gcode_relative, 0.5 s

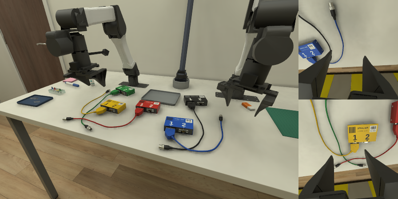R 400 -298 927, -4 3 -100, -5 100 3, 75. L 402 253 910, 10 -12 -99, 39 92 -7, 75. Camera 868 135 1138, -83 -34 -44, -36 93 -2

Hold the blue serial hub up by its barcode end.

T2 G91 G1 X5.1 Y-35.7 Z-14.0 A-3.0 B-5.4 C-19.5 S75.0
